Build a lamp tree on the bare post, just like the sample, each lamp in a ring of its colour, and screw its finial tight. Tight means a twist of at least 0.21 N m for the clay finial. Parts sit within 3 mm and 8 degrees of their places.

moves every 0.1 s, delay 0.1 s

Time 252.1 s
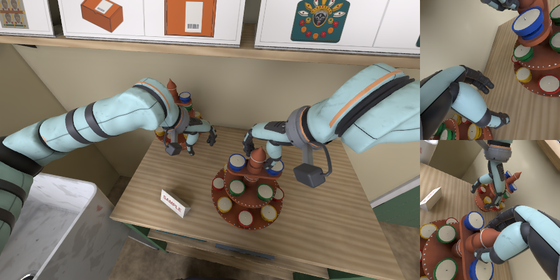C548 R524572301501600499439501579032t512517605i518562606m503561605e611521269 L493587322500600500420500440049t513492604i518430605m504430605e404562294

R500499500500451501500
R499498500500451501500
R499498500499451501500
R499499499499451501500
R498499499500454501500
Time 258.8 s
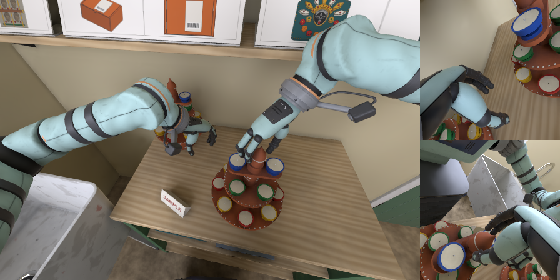C548 R524568301499600500407499463039t512513605i517565606m503565605e608534277 L493587322500600500420500440049t513492604i518430605m504430605e404562294

R500499499t501506500i500494500m500495500
Rt500507500i500494500m500495500
Rt500506500i500494500m500495500
Rt500505499i500498499m500495500
Rt501507498i500494498m500499499
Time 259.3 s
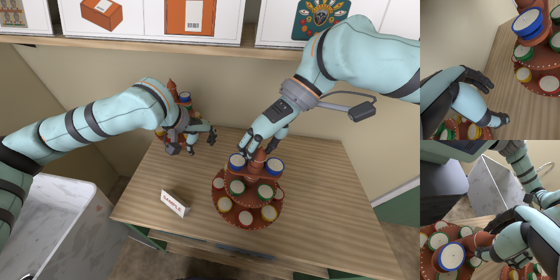C548 R524568301499600500407499464028t513519605i517559606m503560605e608534277 L493587322500600500420500440049t513492604i518430605m504430605e404562294

Rt502520494i500486496m500496498
R500499499t503531488i500478493m501492497
Rt504533486i499476491m501491497
Rt504533486i499475491m500491497
hold
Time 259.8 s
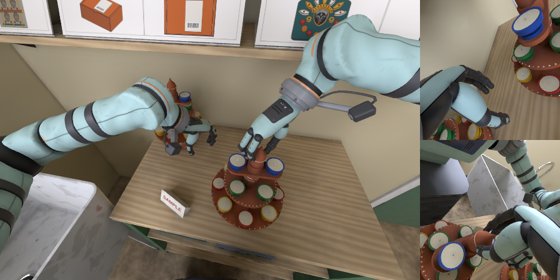C548 R524568301499600500407499464022t513522604i518558605m504556604e608534277 L493587322500600500420500440049t513492604i518430605m504430605e404562294

Rt503530487i497477491m500492497
Rt503526490i492485495m501494498
Rt504519494i493490497m501496499
Rt505514496i497492498m501497499
Rt505510497i498494498m501498499
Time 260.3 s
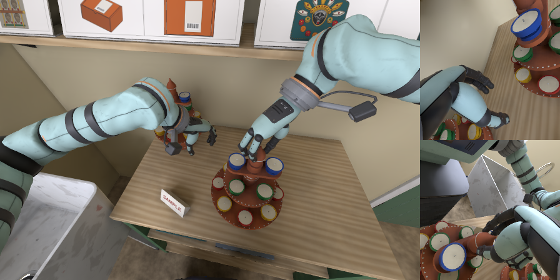C548 R524568301499600500407499464022t511522604i519556605m503557605e608534278 L493587322500600500420500440049t513492604i518430605m504430605e404562294

R499500501500501499500t504507498i498495498m501499499
R499501501500507499500t504506499i498495499
R499501500501513500500t504511498i498492498m501497499
R500502500501517500500t504521494i498486496m500495499
R500502500500518500500t506532487i498479492m500491497
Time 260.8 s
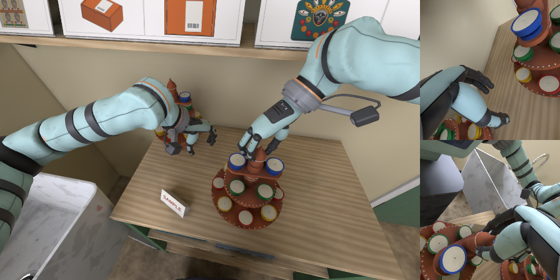C548 R524568301500600500404500472024t512521604i519557605m504557604e609534276 L493587322500600500420500440049t513492604i518430605m504430605e404562294

R500502500500512500500t506533486i498478492
Rt507531487i498479493
Rt507529488i498481493
Rt508526490i498482494m501492497
R499502501500502500500t508527489
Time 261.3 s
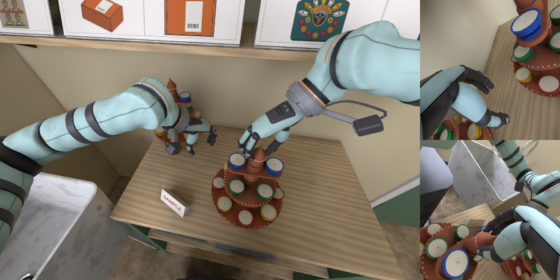C548 R524568301499600500401499489022t511522604i518556605m503557604e611532274 L493587322500600500420500440049t513492604i518430605m504430605e404563294

R499502501500508500500t508532486i499478492m501490497
R500502501500515500500t507533485i499478491m501490496
R500502501500518500500
R500503501500518499500i498477491
R500503501500518499500
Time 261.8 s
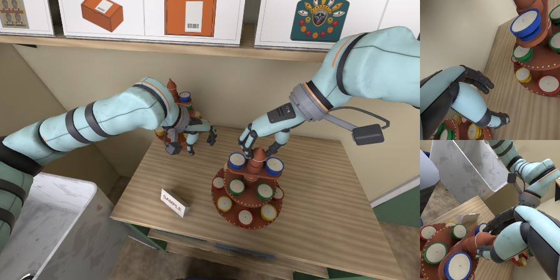C548 R524568302499600500400499510022t511522604i519556605m504557605e613531271 L493587322500600500420500440049t513492604i518430605m504430605e404563294

R500503501500518500500e503489492
R500503501501518500500t510533485m500489496
R500503501500519500500
R501503501500519500500
R501503501500518500500t512534484
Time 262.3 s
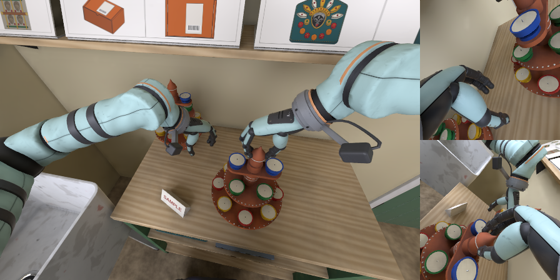C548 R524569302499600500409499542021t509522604i520555605m504557604e614525268 L493588323500600500420500440049t513492604i518430605m504430605e404563295

R501503501500518499500
R501503501500519499500
R501503501500519500500t513534485
R501503501500518500500
R501503501500518500500t515534484i496478491
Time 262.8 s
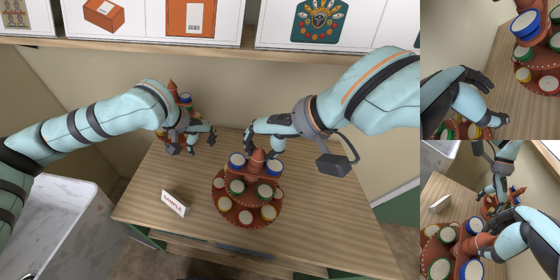C548 R524569302500600500425500567021t509522604i521555605m504557604e614521267 L493588323500600500420500440049t513492604i518430605m504430605e404563295

R502503501500519500500
R502504501500519499500
R502504501500519499500t516535483i500478491
R502504500500519500500
R502504500500519500500
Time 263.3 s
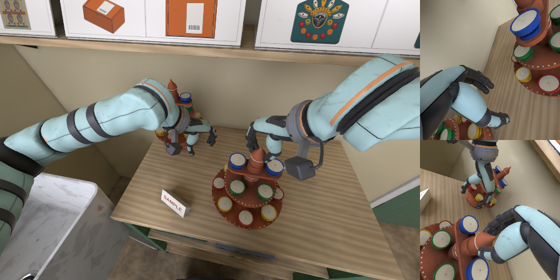C548 R524569302500600501454499589021t509522604i519555605m504556604e609516269 L493588323500600500420500440049t513492604i518430605m504430605e404563295

R500504499500519500500i496477490
R499504499500518499500
R500504499499512499500t519533484
Ri498478491m500491496
hold
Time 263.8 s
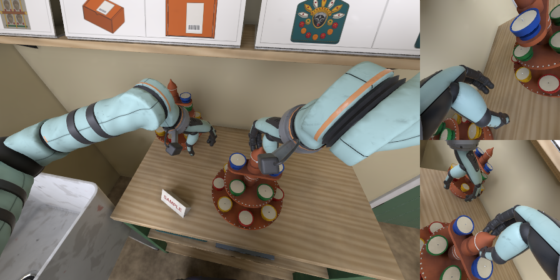C548 R525569302500600501478499597020t506523604i518556605m503556604e604511271 L493588323500600500420500440049t513492604i518430605m504430605e404563294

hold
R499504499499508500500i494476490m501492497
R498504499499514500500t518532485i493476489m501493497
R498504499500516499500
R499504499500517499500
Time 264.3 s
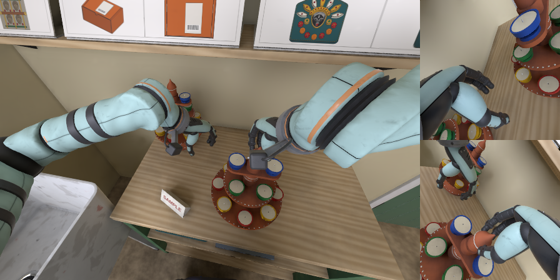C548 R524569302500600501490499600020t511523604i521556605m503556604e601509272 L493588323500600500420500440049t513492604i518430605m504430605e404563294

R501504500499517500500t517534484i496476490m501490496
R502504500499516500500
R502504500500510500500
R500504499500505500500
hold
